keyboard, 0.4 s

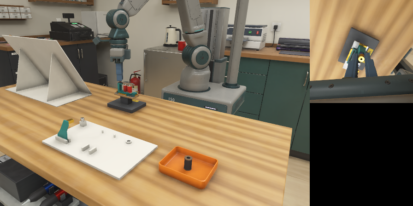R -140 231 891, 0 100 0, 3 0 100, 13. Base. Camera 353, 0 36 93, 100 -1 0

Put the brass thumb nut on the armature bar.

> f2 e9 x13
